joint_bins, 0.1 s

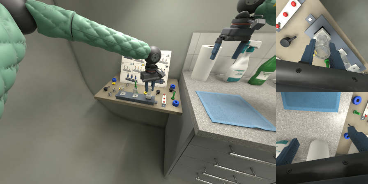R joints 133 74 -104 111 -69 111 -140, 598 -487 301, 0 0 -100, 0 100 0, 110. L joints 122 15 -112 109 116 -70 98, 630 -122 100, 0 1 -100, -26 97 0, 29. Torso joints 473. Camera 148 -12 429, 81 -6 -58, -8 -100 0

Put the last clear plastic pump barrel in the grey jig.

128 128 128 128 128 128 128 255 127 128 128 128 127 129 129 59 128
